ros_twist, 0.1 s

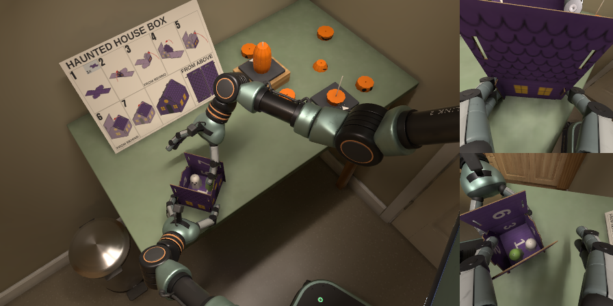R 641 -84 107, 18 63 -76, 98 -19 7, 126, tips 0 -73 145, 12 71 147, -12 71 146. L 582 -17 29, 22 -83 -51, -96 -29 5, 93, tips 0 51 147, 12 -59 147, -12 -59 147. Base. Camera 274 220 931, 31 -40 -86, -84 -55 -4

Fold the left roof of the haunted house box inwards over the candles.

right_twist: {linear: {x: 0.026, y: -0.006, z: 0.118}, angular: {x: 0.00, y: 0.00, z: 0.00}}
right_gripper: {position: 0.126}
right_thumb: {thumb_x: 0.000, thumb_y: 0.000, thumb_z: 0.000}
right_index: {index_x: 0.000, index_y: 0.000, index_z: 0.000}
right_middle: {middle_x: 0.000, middle_y: 0.000, middle_z: 0.000}
left_twist: {linear: {x: 0.000, y: 0.000, z: 0.000}, angular: {x: 0.00, y: 0.00, z: 0.00}}
left_gripper: {position: 0.078}
left_thumb: {thumb_x: 0.000, thumb_y: 0.000, thumb_z: 0.000}
left_index: {index_x: 0.000, index_y: 0.000, index_z: 0.000}
left_middle: {middle_x: 0.000, middle_y: 0.000, middle_z: 0.000}
cmd_vel: {linear: {x: 0.000, y: 0.000}, angular: {z: 0.00}}
